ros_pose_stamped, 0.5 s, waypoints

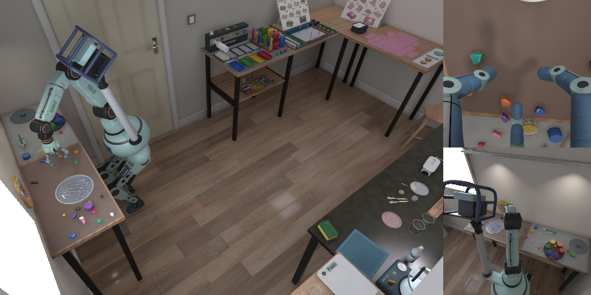R 343 194 85, 1 -1 -100, 93 -37 1, 63, tips 0 -39 147, 34 20 147, -34 19 147. Base. Camera 294 1712 1411, -42 -56 -71, -80 59 1
pose: {position: {x: 0.3431, y: 0.1943, z: 0.0852}, orientation: {x: 0.828, y: 0.560, z: 0.000, w: 0.005}}
gripper: {position: 0.0626}
thumb: {thumb_x: 0.0000, thumb_y: -0.0394, thumb_z: 0.1467}
index: {index_x: 0.0341, index_y: 0.0197, index_z: 0.1468}
middle: {middle_x: -0.0339, middle_y: 0.0194, middle_z: 0.1465}
base: {forward: 0.0000, left: 0.0000, turn_left: 0.000}

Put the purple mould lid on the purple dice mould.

pose: {position: {x: 0.3261, y: 0.3967, z: 0.0750}, orientation: {x: 0.806, y: 0.592, z: 0.002, w: 0.001}}
gripper: {position: 0.0627}
thumb: {thumb_x: 0.0000, thumb_y: -0.0394, thumb_z: 0.1466}
index: {index_x: 0.0342, index_y: 0.0199, index_z: 0.1468}
middle: {middle_x: -0.0341, middle_y: 0.0194, middle_z: 0.1465}
